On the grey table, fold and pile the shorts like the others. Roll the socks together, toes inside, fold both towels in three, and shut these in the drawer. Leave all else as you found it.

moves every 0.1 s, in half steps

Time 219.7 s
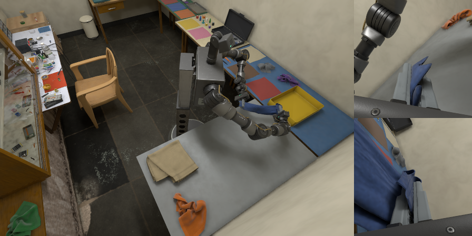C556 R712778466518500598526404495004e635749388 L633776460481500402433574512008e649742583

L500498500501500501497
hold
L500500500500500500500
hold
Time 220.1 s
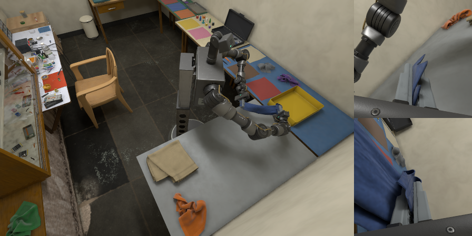C556 R712778466518500598526404495004e635749388 L633775460481500402433573513004e649742583

hold
L497498500500500500497
hold
hold
L500500500500500500504
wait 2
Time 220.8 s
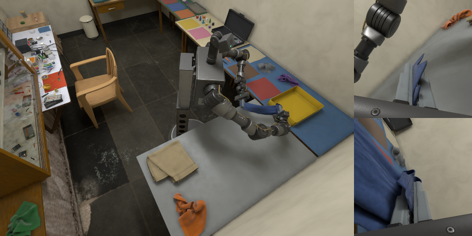C556 R712778466518500598526404495004e635749388 L633775460481500402433573513004e649742583

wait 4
R499500499501500499500 L500500500502500507500
R497500497 L503500500505500515500
R496500496500500497500 L507500498506500525500
R493498496 L510498498505498532500
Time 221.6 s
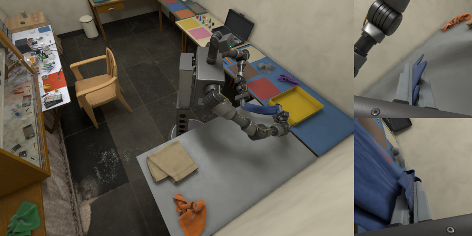C556 R712778465518500598525403495004e634749387 L634775460481500402426566514004e649742583

R491498495 L510498498507498537500
R493498496500500497500 L508498500507500537500
R494498495 L510498498508500538500e503496497
R494500497 L510498498508500538500
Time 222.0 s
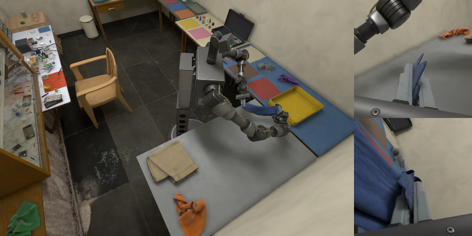C556 R710778464518500598524403495004e633750385 L636775460481500402413547516004e648743583

R496500496 L508498497508500535500
R496500496499500499500 L507498498508500535500
L507498498507500537500
R497500497500500497500 L508498500508500538500
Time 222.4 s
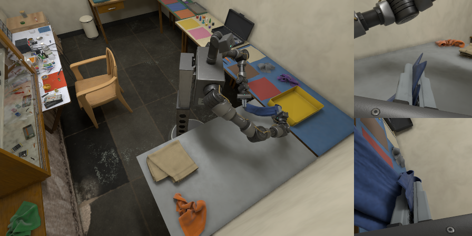C556 R710778464518500598523403496004e632750384 L638775459481500402404520518004e648743583

R498500496 L508500500508500538500
R500500494 L507498498508498538500
R500498494 L506498497507498537500
R498498496499500499500 L506498500507500537500
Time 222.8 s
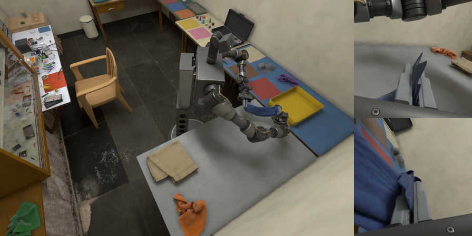C556 R709778463518500598522403496004e632750383 L639774459482500402402493518004e647744584

R498500496 L506498500507500537500
R498500496500500497500 L507498498508500538500
R500500494 L507498498507500537500e501498499
L507498498507500537500
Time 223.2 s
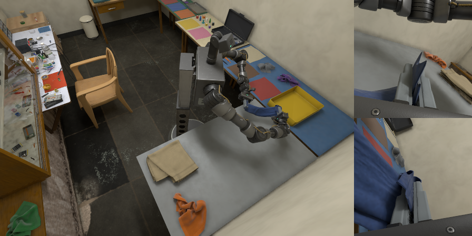C556 R709777462518500598521402496004e632750382 L641774459482500402406470517004e647745584

R500500497 L507498498508500538500
R500500497499500499500 L507498498508500538500
R498500496 L506498500507500537500
R498498496500500497500 L504498498507500537500
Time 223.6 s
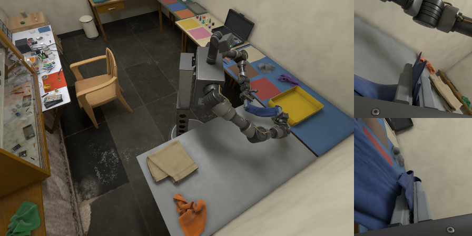C556 R709778461518500598520402496004e632749382 L642774459481500402417446516004e647745584

L506498497507500537500
L507500498510500536500
R500500497 L506498500508500538500
L506498500507500537500
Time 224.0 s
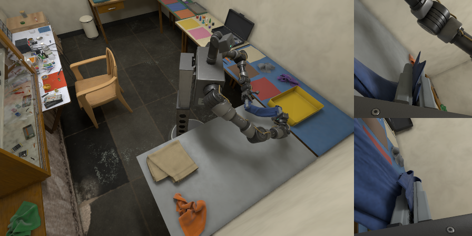C556 R709777460518500598519402496004e632749382 L643774458481500402436424512004e646746585

R498500496499500499500 L506498500507500537500
R497500497500500497500 L507498498508500538500
L507500498508500538500e501500499
R499500499 L506500497507500537500
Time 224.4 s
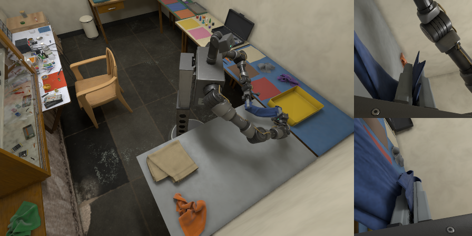C556 R709778460518500598518402496004e631750381 L645773458481500402458410508004e645747585

R500498497499500499500 L504498498507500537500
R500498497 L504498498508500538500
L506498500508500538500
R499500499 L506498500508500535500
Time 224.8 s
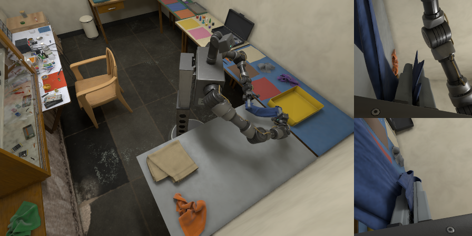C556 R709777460518500598518402497004e631749381 L646773458481500402483401503004e645748585

R500500497500500497500 L506498500508500535500
L507498498507500537500
R499498499 L507498498508500538500
R499498499 L504500498508500538500
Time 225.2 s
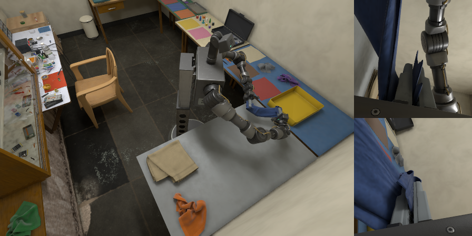C556 R709777459518500598516401497004e631749381 L647773458481500402508400498004e644749585

L504498498508500538500e499502499
R499500499500500497500 L504500498507500537500
R499498499 L507498498507500537500
L506498500507500537500
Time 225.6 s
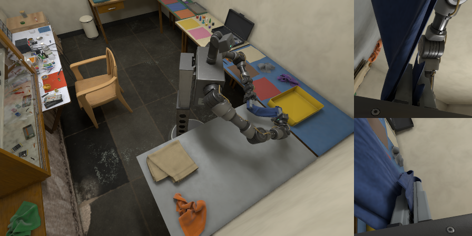C556 R708777459518500598515401497004e631749380 L648773457481500402534406493004e644750584

L506498500508500538500
R499500499 L506500500508500538500
R499500499500502497500 L507498498507498537500
L504498498507500537500e501500499
